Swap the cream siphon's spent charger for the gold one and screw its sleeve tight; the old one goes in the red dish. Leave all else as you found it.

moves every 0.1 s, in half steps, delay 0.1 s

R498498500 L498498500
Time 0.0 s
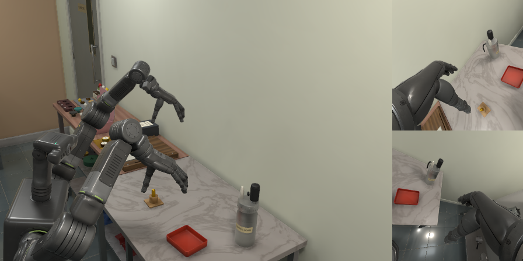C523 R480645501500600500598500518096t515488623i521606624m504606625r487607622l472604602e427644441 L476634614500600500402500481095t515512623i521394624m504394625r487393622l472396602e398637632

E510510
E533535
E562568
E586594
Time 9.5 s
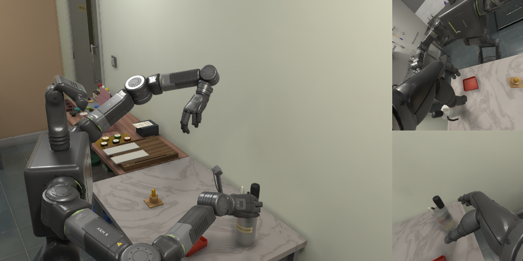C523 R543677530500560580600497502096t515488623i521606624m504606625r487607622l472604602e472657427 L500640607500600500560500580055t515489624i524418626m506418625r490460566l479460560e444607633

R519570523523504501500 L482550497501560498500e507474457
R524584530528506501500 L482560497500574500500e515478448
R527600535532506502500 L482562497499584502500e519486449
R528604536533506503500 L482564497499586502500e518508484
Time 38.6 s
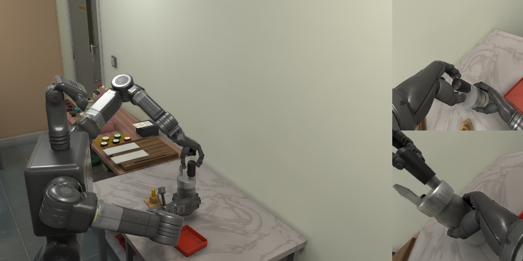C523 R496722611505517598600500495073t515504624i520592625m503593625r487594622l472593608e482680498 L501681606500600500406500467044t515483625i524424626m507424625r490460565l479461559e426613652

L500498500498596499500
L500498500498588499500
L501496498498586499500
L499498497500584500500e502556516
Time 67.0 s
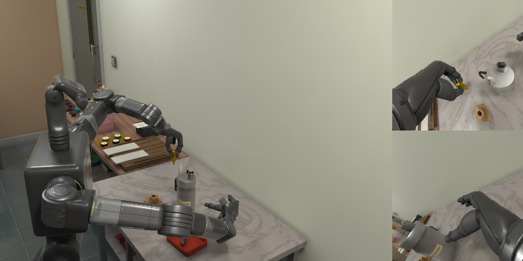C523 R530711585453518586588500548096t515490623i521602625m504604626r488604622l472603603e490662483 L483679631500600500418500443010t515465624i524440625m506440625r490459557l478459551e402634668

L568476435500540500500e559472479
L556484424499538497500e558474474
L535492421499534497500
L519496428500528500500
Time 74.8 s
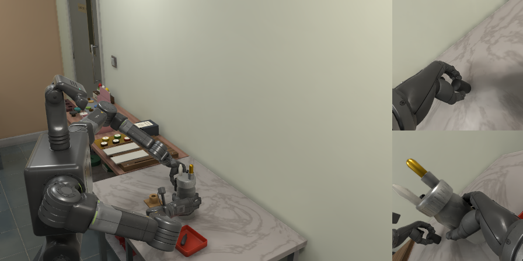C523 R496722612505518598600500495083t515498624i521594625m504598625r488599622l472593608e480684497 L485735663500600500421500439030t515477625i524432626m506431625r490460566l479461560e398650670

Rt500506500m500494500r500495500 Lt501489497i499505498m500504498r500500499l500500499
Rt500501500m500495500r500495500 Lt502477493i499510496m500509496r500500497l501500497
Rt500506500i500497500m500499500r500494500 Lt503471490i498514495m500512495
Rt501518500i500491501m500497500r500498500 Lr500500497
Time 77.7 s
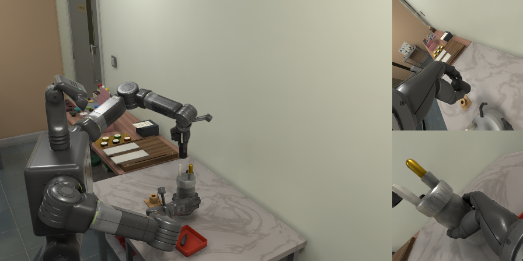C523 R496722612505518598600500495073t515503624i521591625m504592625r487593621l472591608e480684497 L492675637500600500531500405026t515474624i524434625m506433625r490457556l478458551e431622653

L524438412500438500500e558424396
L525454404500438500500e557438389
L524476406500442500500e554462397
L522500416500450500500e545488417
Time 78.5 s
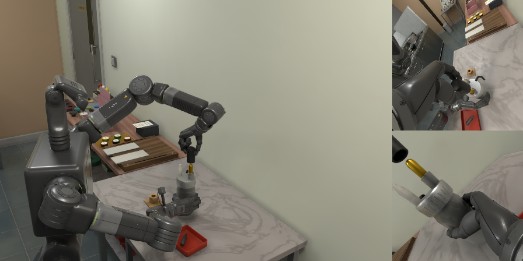C523 R496722612505518598600500495073t515503624i521591625m504592625r487593621l472591608e480685497 L501667608500600500585500447026t515474624i523434625m505433625r490457556l478458551e451605619

L498500495
hold
hold
Rt499532496m500490499r501495501l500498501
hold
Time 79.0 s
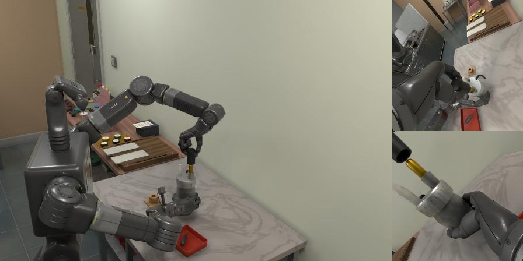C523 R496722612505518598600500495073t515503624i521591625m504592625r487593621l472591608e480684497 L501667608500600500585500447026t515474624i523434625m505433625r490457556l478458551e451605619

L499502497
L498520499e505504498
Rt500532497r500496500 L500542500e509508495
L498554499e512510492
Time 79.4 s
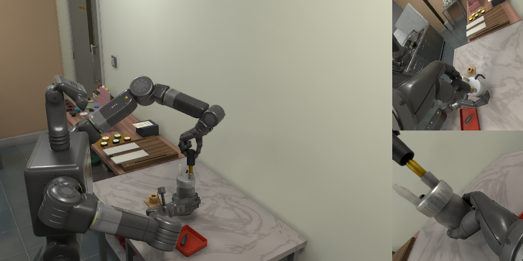C523 R496722612505518598600500495073t515503624i521591625m504592625r488593622l472592608e480684497 L501670608500600500585500447026t515474624i523434625m505433625r490457556l478458551e452605619

L499554497e512514492
L497542497e511512494
L499528497e509508495
L499512497500504500500e504502495
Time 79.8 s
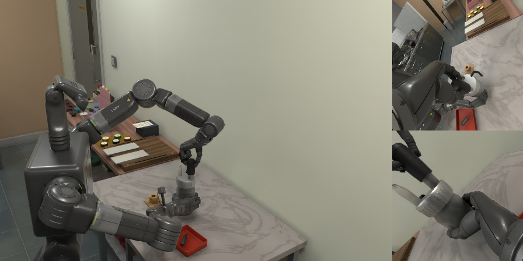C523 R496722612505518598600500495073t515503624i521591625m504592625r488593622l472592608e480684497 L501680608500600500585500447026t515474624i523434625m505433625r490457556l478458551e454608617

L497504497500510500500
L497502497500524500500
L499502497500544500500
L501502498500572500500
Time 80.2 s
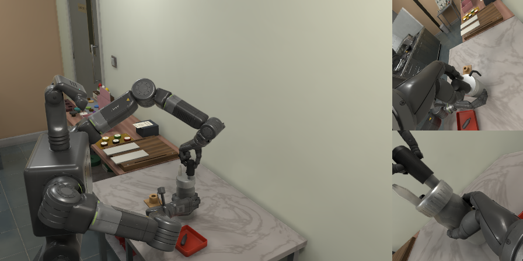C523 R495722612505518598600500495073t515503624i521591625m504592625r488593622l472592608e480684497 L501681608500600500579500438026t515474624i523434625m505433625r490457556l478458551e453607617

L498502499500596500500e472470516
L498504499500610500500e465482542
L498504499499614502500e461504573
L498504499499612502500e460526592
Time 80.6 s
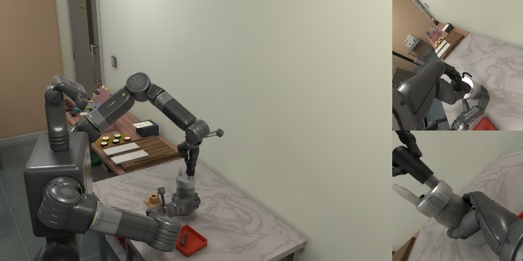C523 R495722612505518598600500495073t515503624i521591625m504592625r488593622l472592608e480684497 L501681608500600500524500403026t515475624i523434625m505433624r490457556l478458551e448602621

L499504502500614500500e450528594
L497502501501614498500i498515495m501511496
L497502501500612500500e435542594
L498504499500612500500
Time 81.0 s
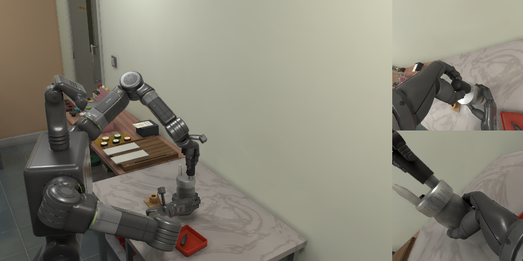C523 R496722612505518598600500495073t515503624i521591625m504592625r488593622l472592608e480684497 L501681608500600500449500414026t516475624i523434625m506433624r490457556l478458551e438606638

L497504501500612500500
L497502501500610500500
L498502499500610500500e427548561
L500504500501600498500
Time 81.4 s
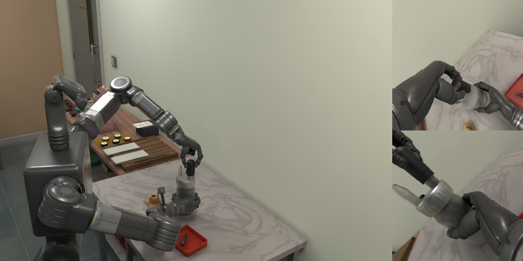C523 R495722612505518598600500495073t515503624i521591625m504592625r488593622l472592608e480684497 L501681608499600500404499473026t516475624i523434625m507433624r490457556l478458551e424616655

L500502500501592498500
L500502500500588500500
L502502501500586500500e490548520
L502502501498586499500e504564517
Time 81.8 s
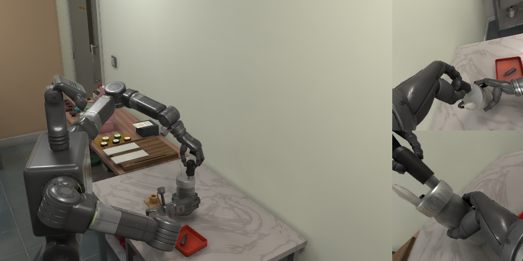C523 R495722612505518598600500495073t515503624i521591625m504592625r488593622l472592608e480684497 L501681608499600500407499536026t516475624i523434625m507433624r490457556l478458551e416624662

L499502502498588499500e522576509
L499502502500596500500t500472490e538570498
L499504502500602500500
L498504499500608500500
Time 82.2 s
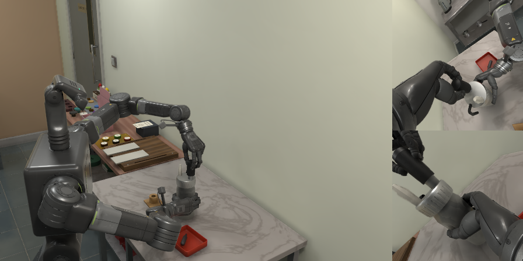C523 R496722612505518598600500495073t515503624i521591625m504592625r488593622l472592608e480684497 L501681608500600501446499584026t516475624i523434625m507433625r490457556l478458551e420636663

L498502499500612500500e580514458
L500502500500614500500
L500502500500614500500e589500437
L498502499500612500500e585492431
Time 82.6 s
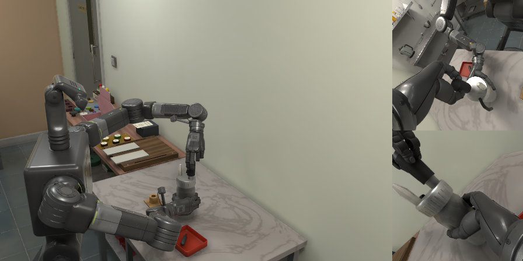C523 R496722612505518598600500495073t515503624i521591625m504592625r488593622l472591608e480684497 L501681608500600500519500598026t515474624i524434625m507433625r490457556l478458551e435640656

L498502499502608501500
L498502499502600501500e564494434
L499502497502592501500e550472438
L499502497502590501500e537438437
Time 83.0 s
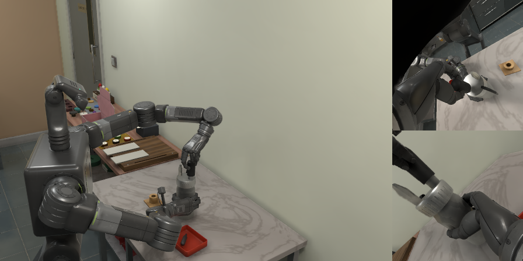C523 R496722612505518598600500495073t515503624i521591625m504592625r488593622l472591608e480684497 L501682608500600500579500562026t514474624i524434625m507432625r490457556l478458551e449639643

L499502497502592501500t503473491e528416432
L500502500500596500500e521422435
Rt499533497m500491499l501497501 L500500500500604500500e513442447
L498500499502592501500
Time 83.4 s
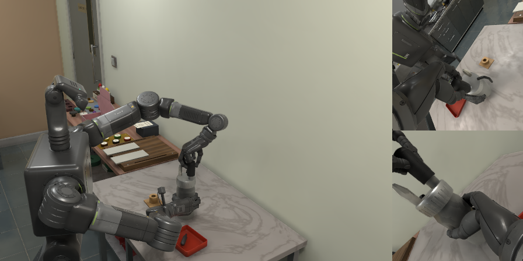C523 R496722612505518598600500495073t515503624i521591625m504592625r488593622l472591608e480684497 L501682608500600500600500502026t515474624i523434625m507432625r490457556l478458551e455625630

L498500499502552501500
hold
hold
hold
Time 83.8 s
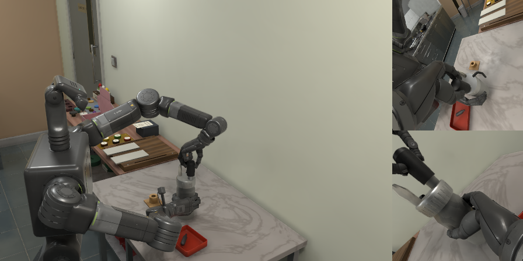C523 R496722612505518598600500495073t515503624i521591625m504592625r488593622l473591608e480685497 L501682608500600500595500470026t514475624i523434625m507432625r490457556l478458551e456621626

L499500497t503478493i498512496m499510497
L499500497500496500500t501491498i499505499m500504499
L499502497500492500500t500501500i500499500m500499500e502498496
L499502497500488500500t500501500i500499500
L499500497500476500500t500502500i500498500m500498500
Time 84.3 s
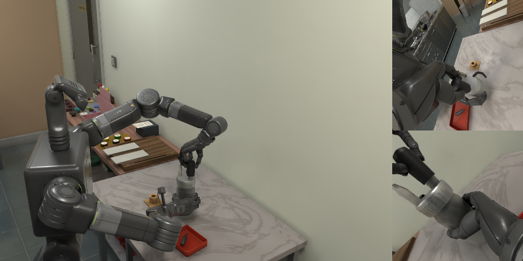C523 R496722612505518598600500495073t515503624i521591625m504592625r488593622l473591608e480684497 L501682608500600500596500472028t514476624i523433625m507432625r490457556l478458551e456621626

L499500497500460500500t500502500i500498500m500498500
L499500497500430500500t501505500i500494500m500495500r500500501l500500501e495514517
L499498497501406498500t501506500i500492500m500493500r500500503l500502504
L498496499501390498500t501504500i500494500m500495500r500501504l500501503
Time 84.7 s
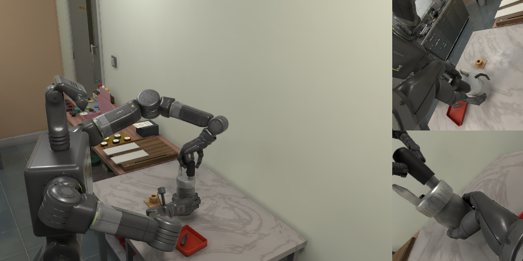C523 R496722612505518598600500495073t515503624i521591625m504592625r488593622l473591608e480684497 L501682608500600500600500500034t514478624i524430625m507428625r490457556l478458551e456622628

L496496498500388500500m500498500r500502507l501502505
L496496498500388500500r500501504l500500503e450520574
L497498497500388500500r500499504l500500503e438528582
L498496499501390498500r500500502l500500502
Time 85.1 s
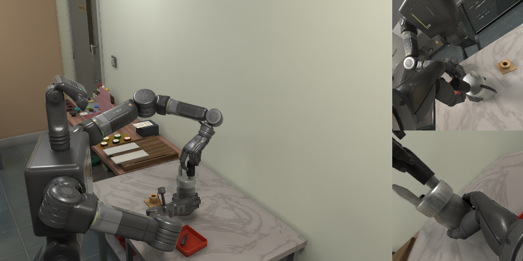C523 R496722612505518598600500495073t515503624i521591625m504592625r488593622l473591608e480684497 L501682608500600501572500570043t515482624i524424625m507424625r490459562l478460556e448625640

L496498498499388497500r500500502
L497494497499388497500e411508569
L497496497501390498500r500501501l501500501
L499496497501390498500r500501501
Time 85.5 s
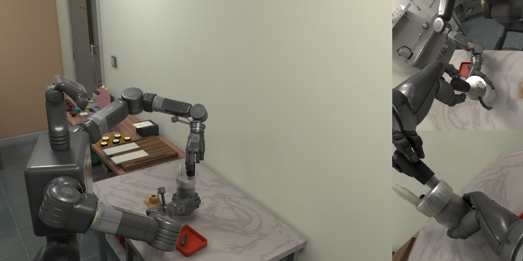C523 R496722612505518598600500495073t515503624i521591625m504592625r488593622l473591608e480684497 L501682608499600501503499600043t515483624i524424625m507424625r490459565l478460558e432628655

L499496497501392498500e425472529
L498496495499402497500r500500501l500501501
L498496495499414497500e459450500
L498498495498420499500
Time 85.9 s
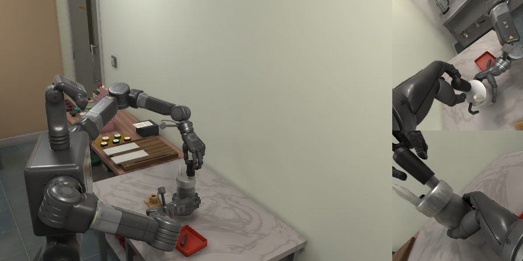C523 R496722612505518598600500495073t515503624i521591625m504592625r488593622l473592608e480684497 L501682608500600501434499575043t515483624i524424625m507424625r490460566l479460559e418624661

L499496497500422500500e487450484
L497498497500426500500e498476490
L499498497500426500500e510500496
L499498497500418500500e525518497
